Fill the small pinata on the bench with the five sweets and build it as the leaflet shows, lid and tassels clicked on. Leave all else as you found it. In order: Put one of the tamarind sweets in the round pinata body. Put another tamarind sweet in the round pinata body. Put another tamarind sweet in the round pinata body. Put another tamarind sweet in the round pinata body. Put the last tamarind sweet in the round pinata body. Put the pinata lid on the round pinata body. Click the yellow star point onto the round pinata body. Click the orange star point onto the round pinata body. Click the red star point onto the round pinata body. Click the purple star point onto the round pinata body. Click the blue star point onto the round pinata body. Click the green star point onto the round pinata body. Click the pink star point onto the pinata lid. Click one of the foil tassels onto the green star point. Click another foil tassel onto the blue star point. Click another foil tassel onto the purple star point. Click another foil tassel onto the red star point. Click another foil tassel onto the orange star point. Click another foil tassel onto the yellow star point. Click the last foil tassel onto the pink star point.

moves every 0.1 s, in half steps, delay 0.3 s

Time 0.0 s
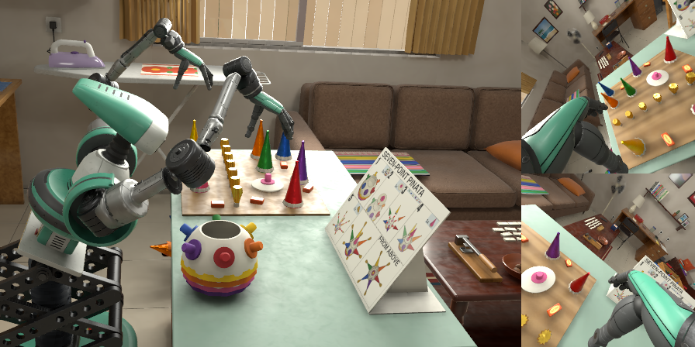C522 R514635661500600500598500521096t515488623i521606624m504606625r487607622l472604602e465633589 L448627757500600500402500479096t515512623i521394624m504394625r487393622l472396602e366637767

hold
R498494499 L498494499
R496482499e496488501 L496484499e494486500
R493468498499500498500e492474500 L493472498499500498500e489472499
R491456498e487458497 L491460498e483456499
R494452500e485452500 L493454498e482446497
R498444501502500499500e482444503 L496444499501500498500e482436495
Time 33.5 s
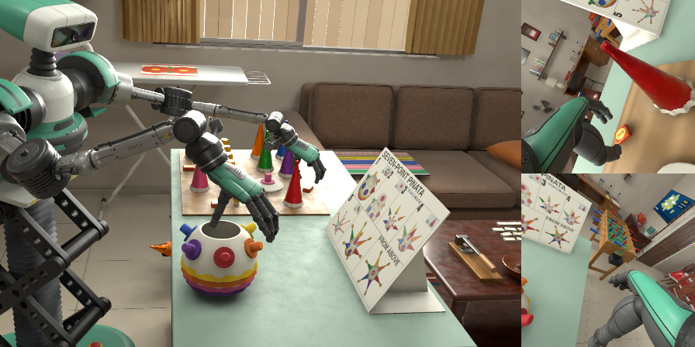C522 R499633506500600500597500477096t515488623i521606624m504606625r487607622l472604602e398614522 L551688707519595525410507543045t516484624i523423626m507424626r490460566l478461560e439633719

L501518502t500496500i500507500m500506500
Lt500496500i500507500m500506500
Lt501496500i500507500m500506500
Lt501495500i500507500m500506500
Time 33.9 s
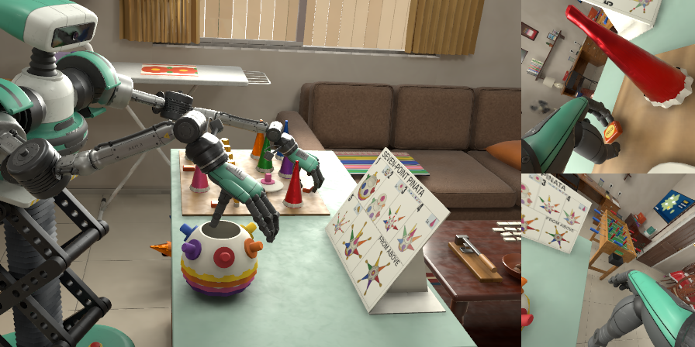C522 R499633506500600500597500477096t515488623i521606624m504606625r487607622l472604602e398614522 L552695707519595524410507543034t514480624i523430626m507432626r490460566l478461560e440635716

Lt501494500i500507500m500506500
Li500507500m500506500
Lt500492499i500507499m500506499
Lt501494499i500504499m500502499
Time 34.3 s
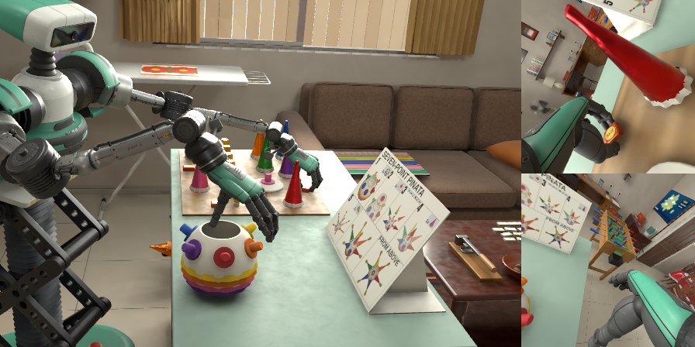C522 R499633506500600500597500477096t515488623i521606624m504606625r487607622l472604602e398614522 L552695707519595524410507543026t514479625i523438626m507438626r490460566l478461560e440635715

L500502500t501488498i499505498m499504498r500500499l500499498
L500492500t502483496i499507497m499506497r500500497l501500497
L499472498t502481496i498508497m499507497l501499497
L501432489498502501500t502485497i499507497m500506497r500500497l501499497
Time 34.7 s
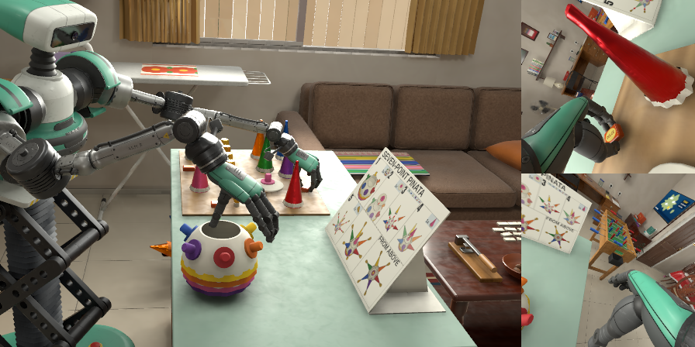C522 R499633506500600500597500477096t515488623i521606624m504606625r487607622l472604602e398614522 L552694707520595524410507543022t514479625i524441626m507441626r490460566l478461559e440635716

L502400477497506503500t501488497m500505497r500500497
L501388452497508505500t501487497m500506497l500500498
L501394429497510505500r500500497l500500498
L497408407497510505500m499505498l500500498e519464480
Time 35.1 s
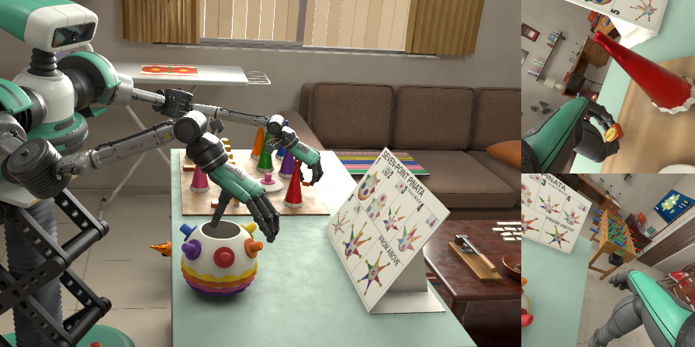C522 R500633507500600500597500477096t515488623i521606624m504606625r487607622l472604602e398614522 L552683705519595523411507545021t515477625i524441626m507441626r490460562l479460556e440631718

L494420396497510505500
L487434387495512505500i499506498r500499497l500499498
L482444383496512507500
L477452380496512507500
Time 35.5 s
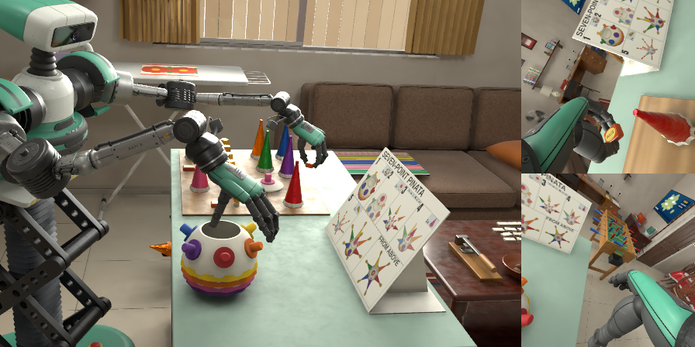C522 R499633506500600500597500477096t515488623i521606624m504606625r487607622l472604602e398614522 L552663687518596520414505551021t514478625i524442625m506441625r490460559l479460553e443624715

L472458379496512507500
L468464378495514505500m500505498r499499499l500499499
L464468377495514505500e515486456
L460474378496514507500e514484453
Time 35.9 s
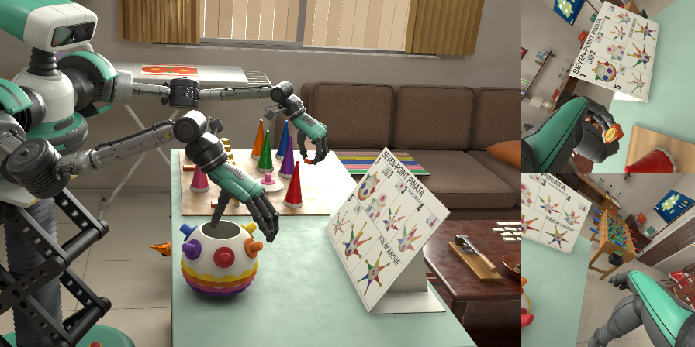C522 R499633506500600500597500477096t515488623i521606624m504606625r487607622l472604602e398614522 L548653663514598516419503558021t514478625i524442625m506441625r490459557l478459552e447621706

L456478379496514507500i498506498r500498499e511488451
L452482379496514507500
L448486380496514507500
L444488381495514505500
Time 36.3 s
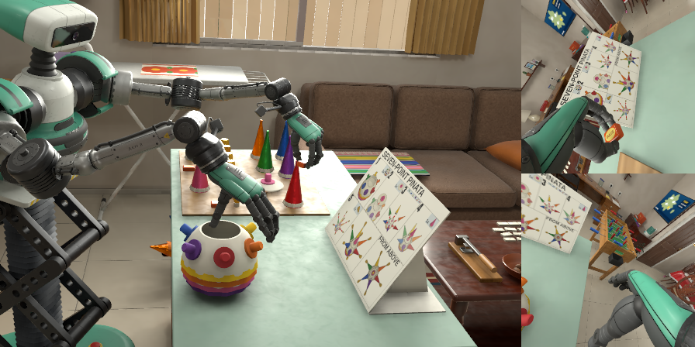C522 R499633506500600500597500477096t515488623i521606624m504606625r487607622l472604602e398614522 L539647637511599511425501566021t514478625i524441625m506441625r490458556l478458551e450618696

L441492384493514506500
L437494387494512508500
L433498388496512507500e499494444
L430502389497512505500
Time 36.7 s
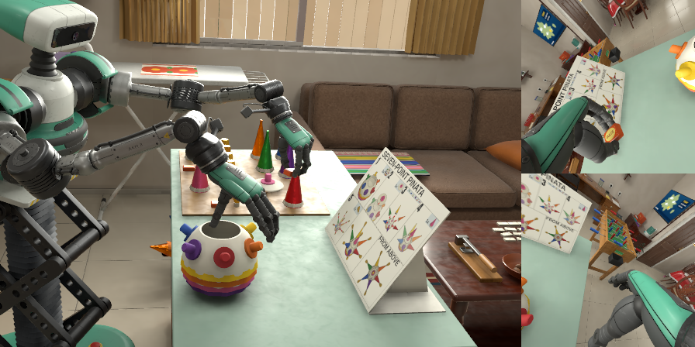C522 R499633506500600500597500477096t515488623i521606624m504606625r487607622l472604602e398614522 L528645612508599507432500573021t514478625i523441625m506441625r490457556l478458551e451618685

L426504392495512505500
L423508395495512505500
L420510398495512505500
L414516401497510505500
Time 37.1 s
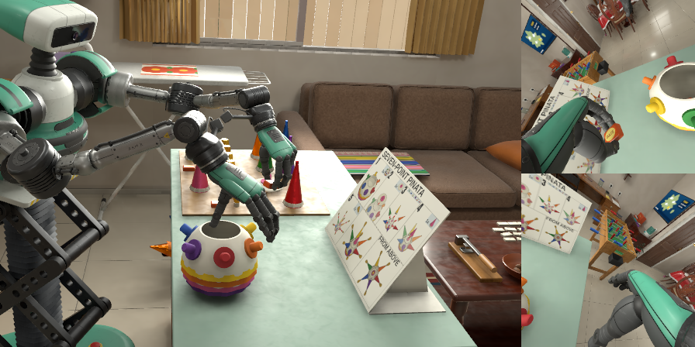C522 R499633506500600500597500477096t515488623i521606624m504606625r487607622l472604602e398614522 L513645588504600504438499579021t514478625i523441625m506441625r490457556l478458551e451618673

L412522408497510505500e487508452
L418532421497508505500e487512462
L429536439497506503500
L457534466
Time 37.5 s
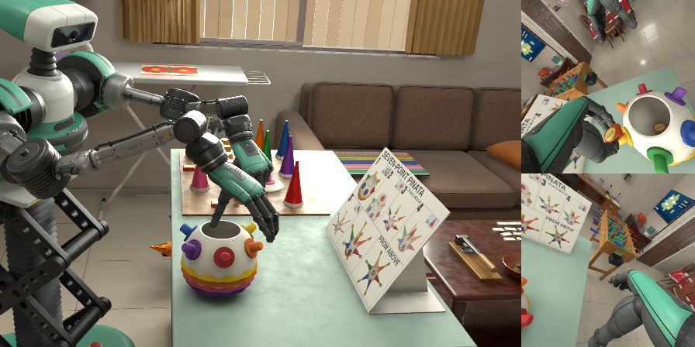C522 R499633506500600500597500477096t515488623i521606624m504606625r487607622l472604602e398614522 L496649567500600502445499583021t514478625i523441625m506441625r490457556l478458551e448620662

L484526488498502501500
L498514501
hold
hold
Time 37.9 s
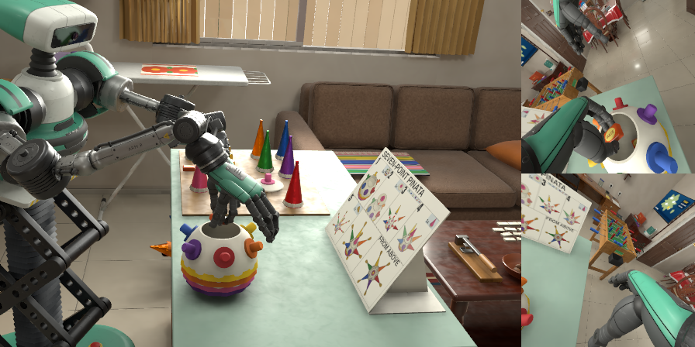C522 R499633506500600500597500477096t515488623i521606624m504606625r487607622l472604602e398615522 L486656559499600500447499585021t514478625i523441625m506441625r490457556l478458551e446623658

hold
L502514501
L504528501
L502538501
L501534502
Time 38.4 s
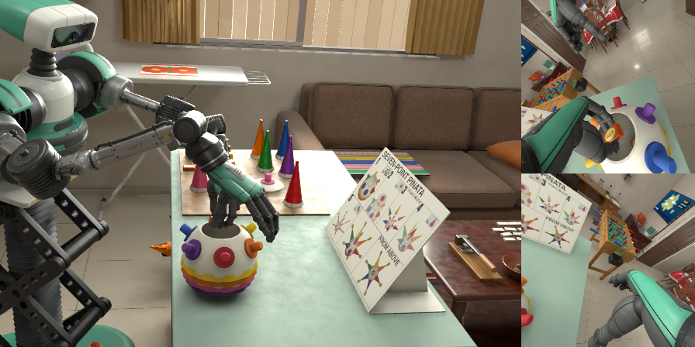C522 R499633506500600500597500477096t515488623i521606624m504606625r487607622l472604602e398615522 L486656559499600500447499585021t514478625i523441625m506441625r490457556l478458551e446624658

L501524502
hold
hold
hold
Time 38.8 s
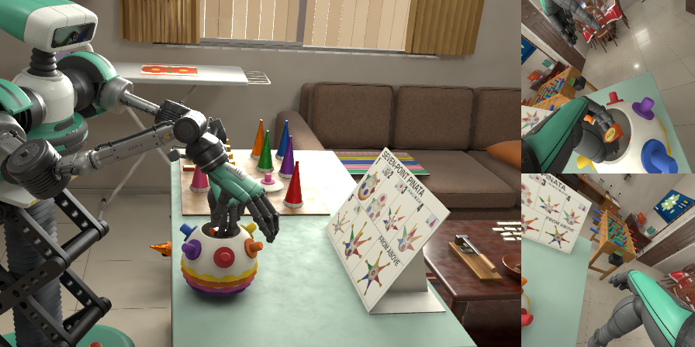C522 R499633506500600500597500477096t515488623i521606624m504606625r487607622l472604602e398615522 L487664559499600500447499585021t514478625i523441625m506441625r490457556l478458551e446627659

Lt501493499i500503499m500502499
L500494500t499500500i500501500m500501500
L500484500t500501500i500499500m500499500
L497470505t500502500i500498500m500498500
L485454529502502499500t500502500i500497500m500497500
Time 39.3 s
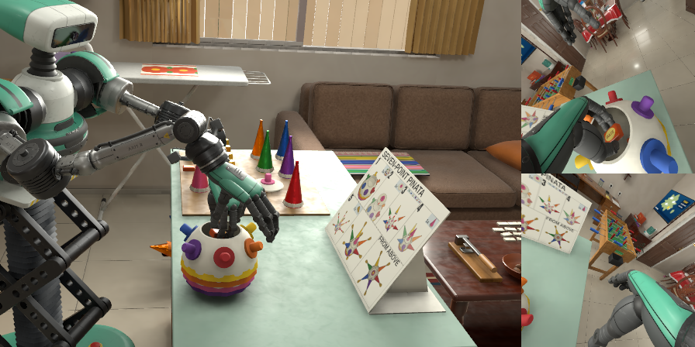C522 R499633506500600500597500477096t515488623i521606624m504606625r487607622l472604602e398615522 L487664559499600500447499585022t514478625i524441626m506440625r490457556l478458551e446628659

L473446559500504500500t500502500i500497500m500497500
L463458591500506500500t501506500i500488500m500488500r500502504l501502502e521502598
L457476616501506502500t501510500i500483500m500483500l500501503
L454486625501508502500t501510500i500483500m500483500r500502507l501502506
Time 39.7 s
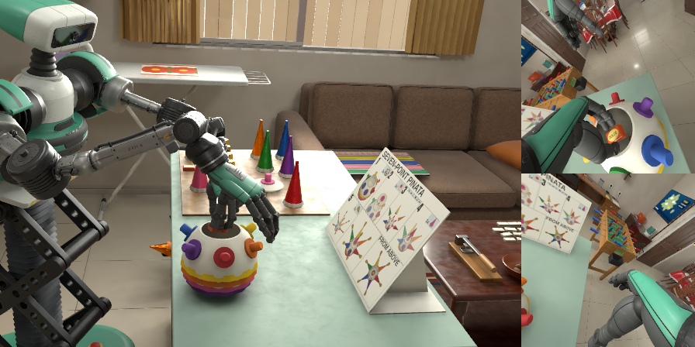C522 R499633506500600500597500477096t515488623i521606624m504606625r487607622l472604602e398615522 L484655565499600500448500586028t514481625i524438626m506438626r490457556l478458551e448626665

L456490626501510502500t500506500l500501504
L458492626502510501500t500500499
L461494627503510503500t500497500r500500502l500500502
L461494627503510503500r500500502
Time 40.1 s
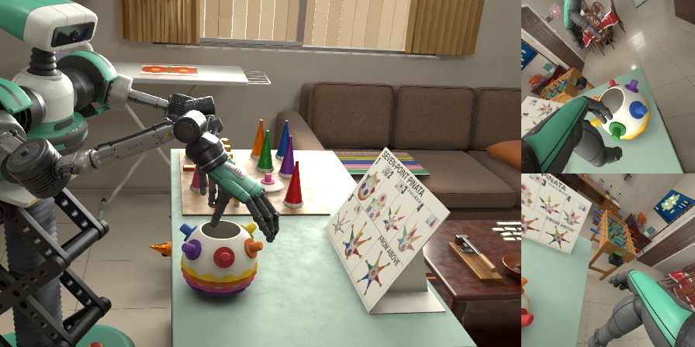C522 R499633507500600500597500477096t515488623i521606624m504606625r487607622l472604602e398614522 L475651589500600499453501588056t515491625i524420626m506420626r490459562l479460556e449629690

L463496629501512502500t500499500r500500502e451490624
L466496630501512502500r500500502l500500501
L468496629501512502500
L468498629501512504500
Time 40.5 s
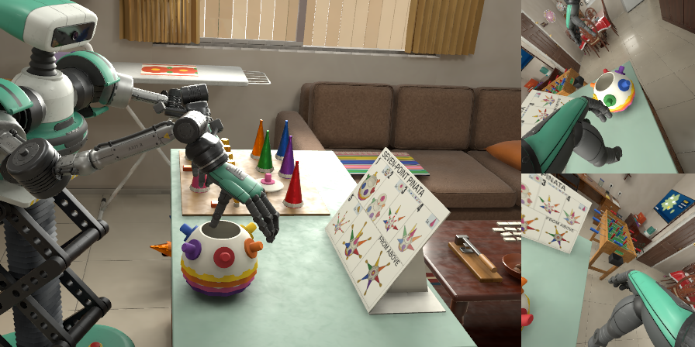C522 R499633506500600500597500477096t515488623i521606624m504606625r487607622l472604602e398614522 L467650615500600500459500591054t515488625i524419626m506418626r490459565l478460558e441630716

L469500629503512503500l501500501
L470500631502512501500
L472500630501512502500
L474500630501512502500l500501500
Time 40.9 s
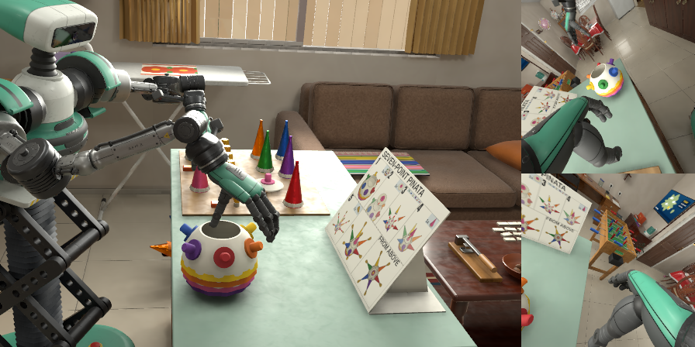C522 R499633506500600500597500477096t515488623i521606624m504606625r487607622l472604602e398614522 L461650642499600500467500594054t515488624i524419626m506418626r490459566l478460559e423623740

L476502631501512502500e370398538
L478506631501512502500e379416519
L481506632498510501500e391440505
L481510632501510502500
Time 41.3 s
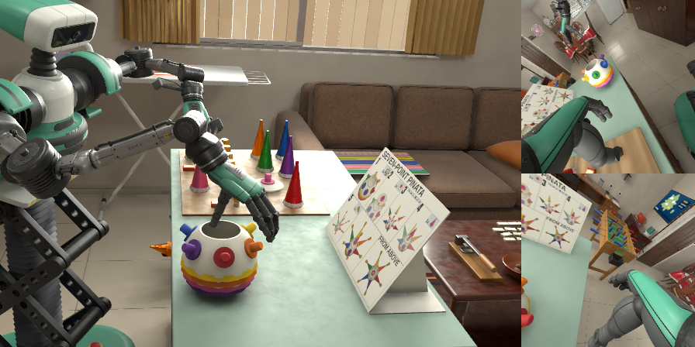C522 R499633507500600500597500477096t515488623i521606624m504606625r487607622l472604602e398614522 L455650669499600500476499597054t515488624i524419626m506418626r490459566l479461559e396603754

L483514633501510502500
L485520631501512502500
L487526630500510500500
L488534630500510500500
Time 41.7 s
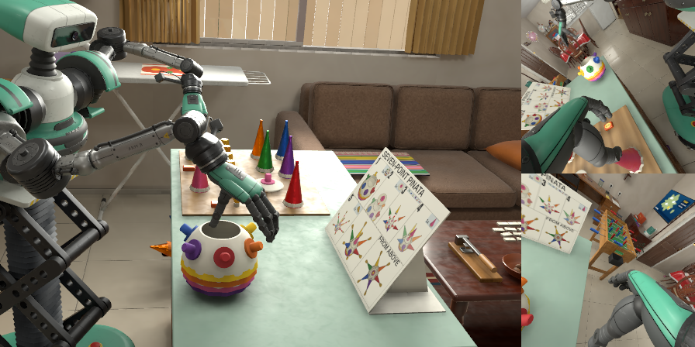C522 R499633506500600500597500477096t515488623i521606624m504606625r487607622l472604602e398614522 L451652695499600500483500598054t515488624i524419626m506418626r490459566l478461559e376593754

L491546625502510501500
L494564614502508501500
L496582599502508501500
L499592571502506501500
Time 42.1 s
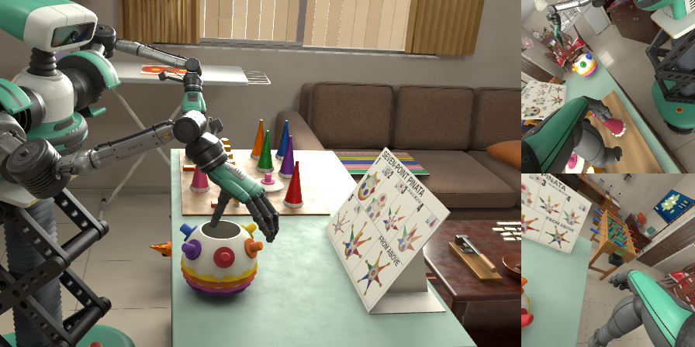C522 R499633506500600500597500477096t515488623i521606624m504606625r487607622l472604602e398614522 L449659721499600499490501599054t515488624i524419626m506418626r490459566l478461559e370593754

L499592542502506499500
L499570519502504499500
L500540506
L500516500
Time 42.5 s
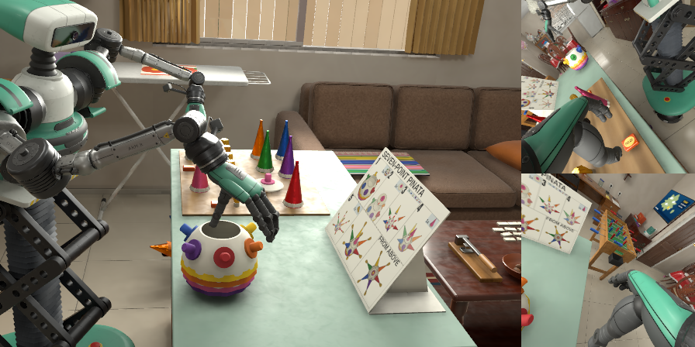C522 R499633507500600500597500477096t515488623i521606624m504606625r487607622l472604602e398614522 L448677737498600499495501600054t515488624i524419626m506418626r490459566l478461559e375597755

hold
L498500501
hold
L500502500t500497500i500503500m500503500
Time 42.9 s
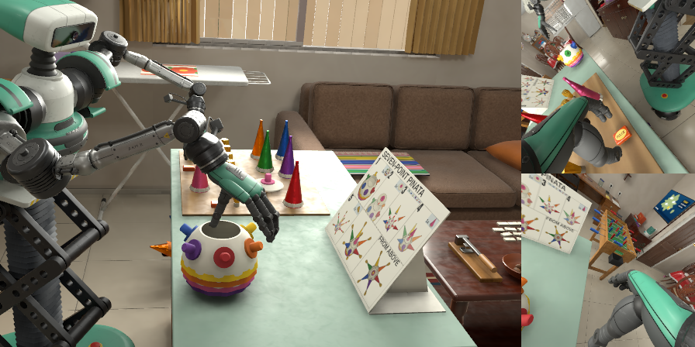C522 R499633506500600500597500477096t515488623i521606624m504606625r487607622l472604602e398614522 L448682737498600500496500600054t515488624i524419626m506418626r490459566l478461559e377598755

L501516498500504500500t500495500i500505500m500505500
L501532498500508500500t500495500m500505500
L501542498t500495500i500506500m500506500
L501544498t500496500i500506500m500506500
L500540500t500496500i500506500m500506500
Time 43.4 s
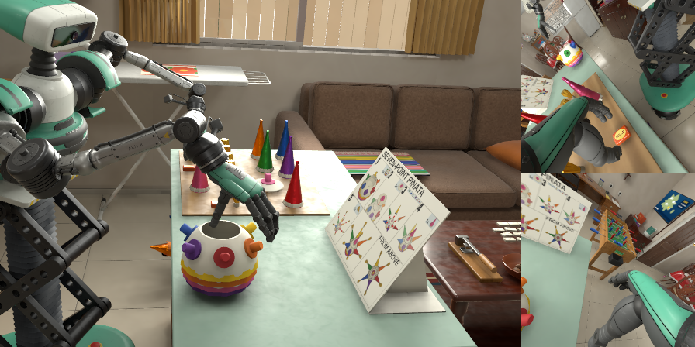C522 R499633506500600500597500477096t515488623i521606624m504606625r487607622l472604602e398614522 L448684737498600500497500600048t515485624i524422626m506422626r490459566l478461559e379599756

L498532501t500496500i500506500m500506500
L498518501t500496500i500506500m500506500
Lt500496500i500506500m500506500
Lt500496500i500506500m500506500
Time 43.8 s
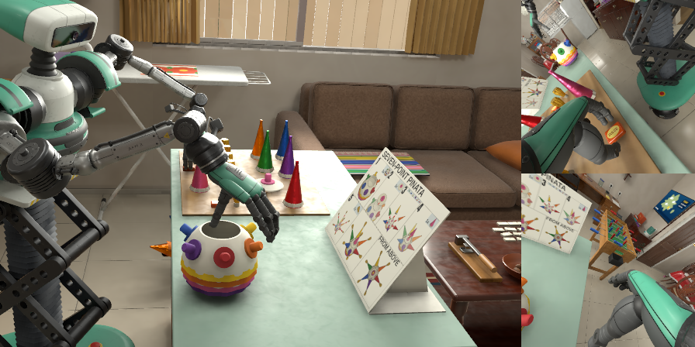C522 R499633506500600500597500477096t515488623i521606624m504606625r487607622l472604602e398614522 L448693737498600500499500600036t515480624i524429626m506429626r490459566l478461559e383602756

Lt500496500i500506500m500506500
Lt500495500i500507500m500506500
Lt499500500i500501499m500506499
Lt500498500i499504499m500502499
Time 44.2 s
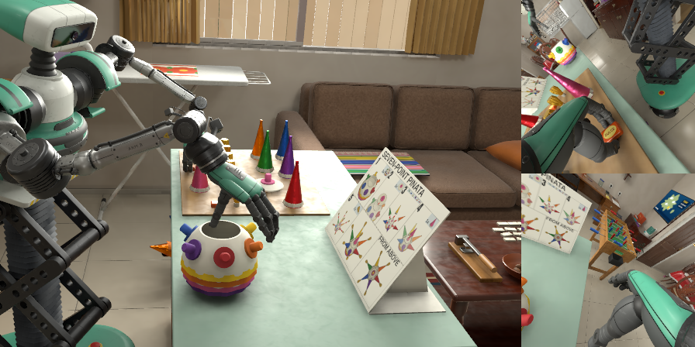C522 R499633506500600500597500477096t515488623i521606624m504606625r487607622l472604602e398614522 L448695737498600500499500600025t515476624i524436626m506436626r490459566l478461559e383602756

Lt501491498i499505498m500503498r500500499
Lt502485496i499508498m500504497r500500497l501499498
Lt502482495i499509497m499506497
L502500499t501484496m499507497r500500497l501499497
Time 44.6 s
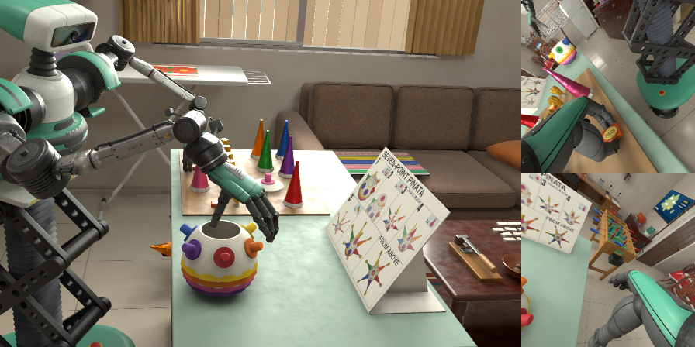C522 R499633506500600500597500477096t515488623i521606624m504606625r487607622l472604602e398614522 L448695737498600500499500600023t515477625i524438626m506439626r490459566l478461559e383602756

Lr500500497
Ll500500498
Lt502484496r500500497l500500498
hold
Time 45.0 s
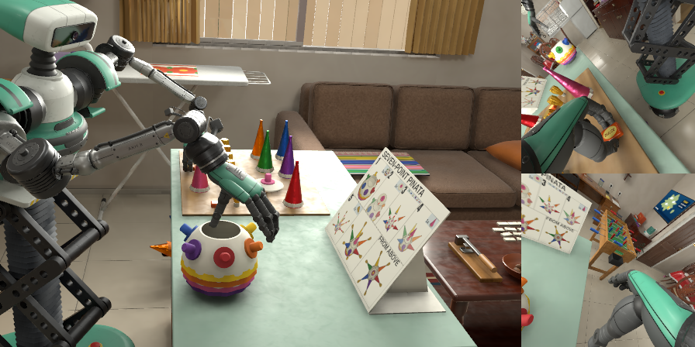C522 R499633506500600500597500477096t515488623i521606624m504606625r487607622l472604602e398614522 L448695737498600500499500600021t515475624i524438626m506439625r490459563l479460557e383602756

Lr500499497l500499498
L500492500
L500480500r500499497l500499498
L498452492
L495418481
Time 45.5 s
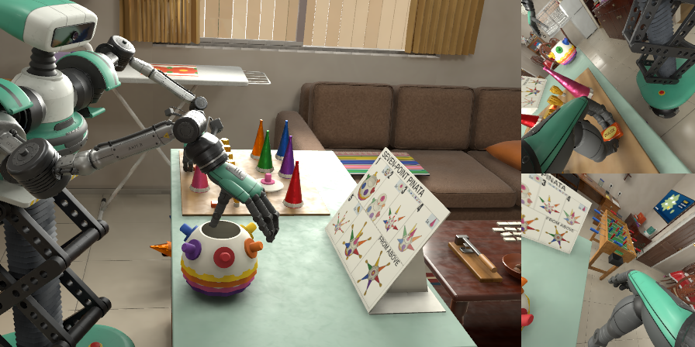C522 R499633506500600500597500477096t515488623i521606624m504606625r487607622l472604602e398614522 L448695737498600500499500600021t514475624i524438626m506439625r490459559l479460554e383602756

L490400457500498500500t503484496r499499499l500499499
L485402431500496500500
L484416407
L486432390498498501500
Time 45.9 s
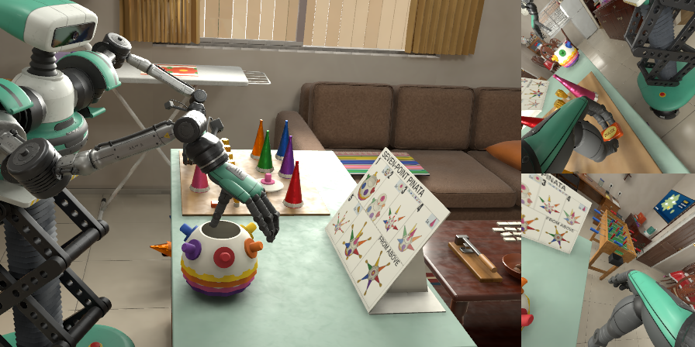C522 R500633507500600500597500477096t515488623i521606624m504606625r487607622l472604602e398614522 L448682734499600500499500600021t514475624i524438626m506439625r490458557l478459552e376597755

L490446380498496501500
L494456375
L498464372499496502500
L501472371498496501500
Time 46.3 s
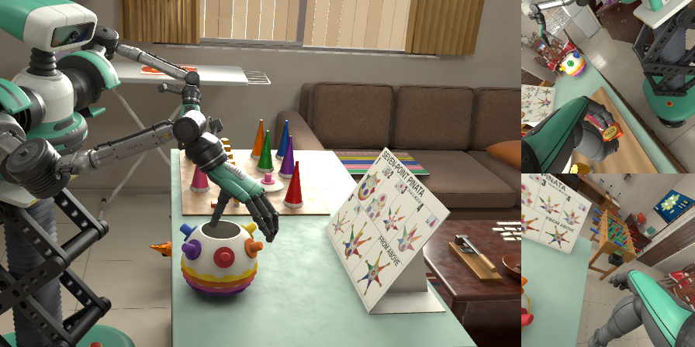C522 R499633506500600500597500477096t515488623i521606624m504606625r487607622l472604602e398614522 L445666714499600501497499600021t515475624i524438626m506439625r490458556l478458551e370593754

L505476370498496501500
L509478369498496501500
L513482368498496501500
L517484369498496499500
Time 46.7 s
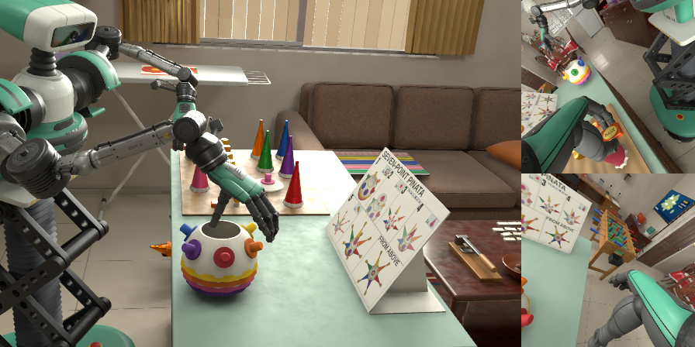C522 R499633506500600500597500477096t515488623i521606624m504606625r487607622l472604602e398614522 L445659688499600501494499600021t515475624i524438626m506439625r490458556l478458551e380595755

L519484368498494499500
L523486367
L528488368499494498500e639598418
L530488369e627578398
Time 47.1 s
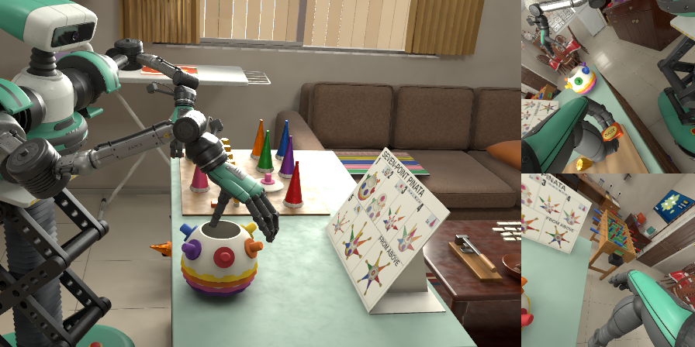C522 R499633506500600500597500477096t515488623i521606624m504606625r487607622l472604602e398614522 L447656665498600501491499600021t515475624i524438626m506439625r490458556l478458551e397604754

L532490369499496498500e613556385
L534492368498496501500e597538379
L536494369500496500500
L541492372499496498500
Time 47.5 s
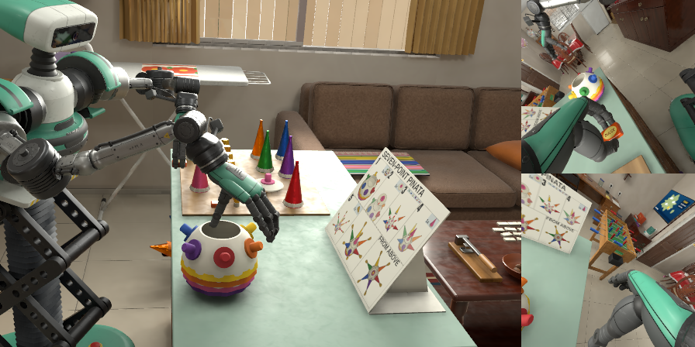C522 R500633507500600500597500477096t515488623i521606624m504606625r487607622l472604602e398614522 L453653634498600501488499599021t515475624i524438626m506439625r490458556l478458551e430626732

L544494374499496498500
L548496374499496498500
L551498376499496498500
L555500377499496496500
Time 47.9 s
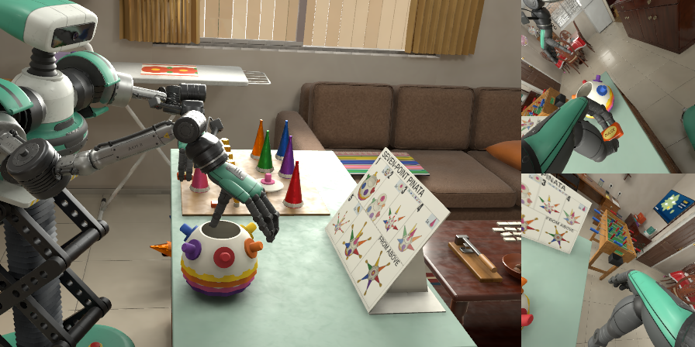C522 R499633506500600500597500477096t515488623i521606624m504606625r487607622l472604602e398614522 L461651608498600501485499599021t515475624i524438626m506439625r490458556l478458551e445630706

L559502378499496496500
L562504381499496498500
L563510391
L563518406499498496500
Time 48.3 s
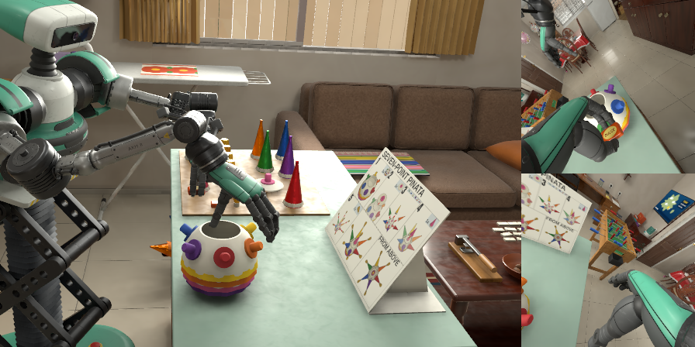C522 R499633506500600500597500477096t515488623i521606624m504606625r487607622l472604602e398614522 L471650586498600501482499598021t515475624i524438626m506439625r490458556l478458551e450628687

L548524433499498496500
L524526466i498509497m500506498r500499499
L508520492
L502512501
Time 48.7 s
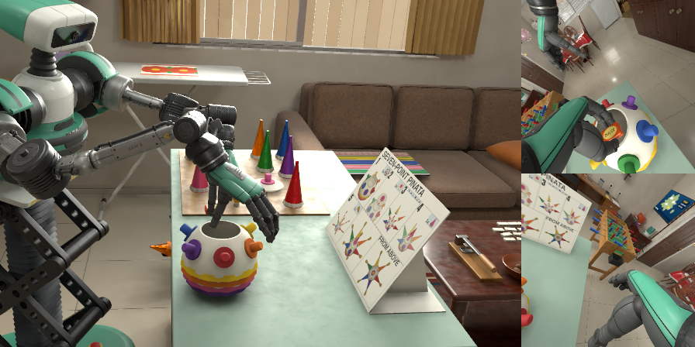C522 R499633506500600500597500477096t515488623i521606624m504606625r487607622l472604602e398614522 L485653561497600501480498598021t515475624i524438626m506439625r490458556l478458551e446621657

hold
hold
hold
hold
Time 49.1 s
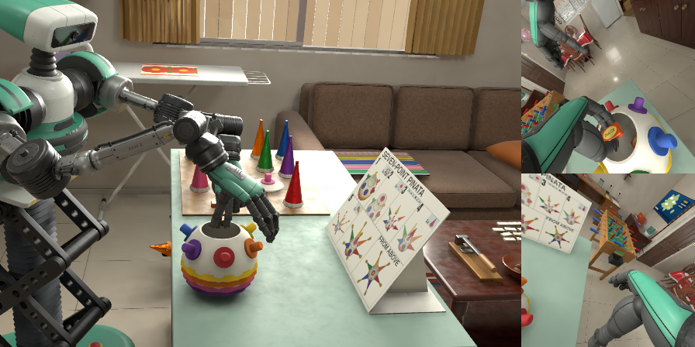C522 R499633507500600500597500477096t515488623i521606624m504606625r487607622l472604602e398614522 L487656559498600501480499598021t515475624i524438626m506439625r490457556l478458551e445622655

hold
L498498501
hold
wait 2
L499514502
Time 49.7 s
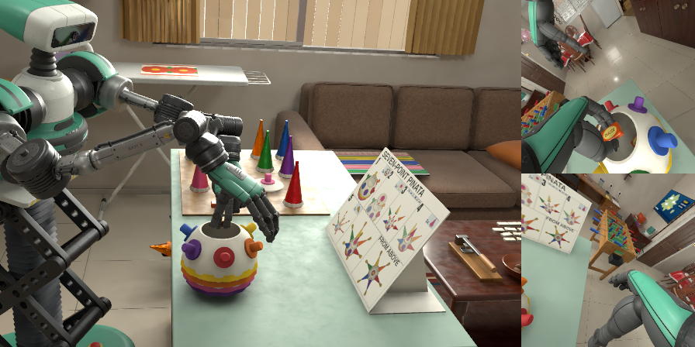C522 R499633506500600500597500477096t515488623i521606624m504606625r487607622l472604602e398614522 L487656559499600501480499598021t515475624i524438626m506439625r490457556l478458551e445622655

L499528502e500510508
L501538502e500514506
L500536500e499514504
L500526500
L500508500
